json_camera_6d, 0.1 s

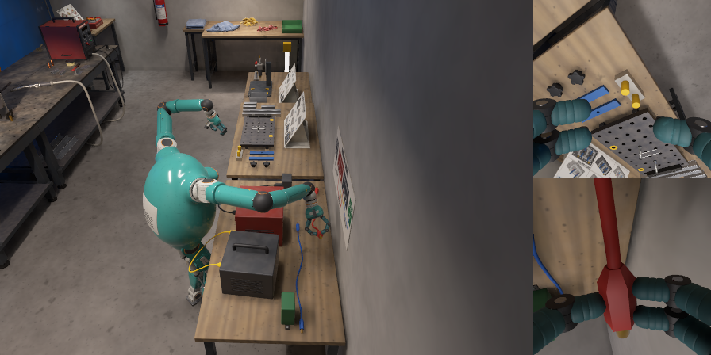R 265 282 1881, 27 96 3, 96 -27 -7, 18, tips 0 -20 131, 12 15 131, -12 15 130. L -301 -289 2419, 21 58 79, -79 -37 49, 43, tips 0 31 130, 12 -29 131, -12 -29 131. Base. Camera 1565, -1 -80 -60
{"right": {"position": [0.265, 0.282, 1.881], "rotation": [0.058, -0.045, 0.997, 0.961, -0.267, -0.068], "gripper": 0.018, "thumb": [0.000, -0.020, 0.131], "index": [0.012, 0.015, 0.131], "middle": [-0.012, 0.015, 0.130]}, "left": {"position": [-0.301, -0.289, 2.419], "rotation": [-0.571, 0.726, -0.383, -0.793, -0.367, 0.486], "gripper": 0.043, "thumb": [0.000, 0.031, 0.130], "index": [0.012, -0.029, 0.131], "middle": [-0.012, -0.029, 0.131]}, "base": [0.000, 0.000, 0.000]}

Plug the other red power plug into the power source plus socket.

{"right": {"position": [0.264, 0.253, 1.858], "rotation": [0.021, 0.071, 0.997, 0.924, -0.383, 0.008], "gripper": 0.003, "thumb": [0.000, 0.002, 0.115], "index": [0.012, -0.001, 0.121], "middle": [-0.012, -0.003, 0.120]}, "left": {"position": [-0.301, -0.289, 2.419], "rotation": [-0.571, 0.727, -0.382, -0.793, -0.367, 0.486], "gripper": 0.044, "thumb": [0.000, 0.031, 0.129], "index": [0.012, -0.030, 0.130], "middle": [-0.012, -0.030, 0.131]}, "base": [0.000, 0.000, 0.000]}
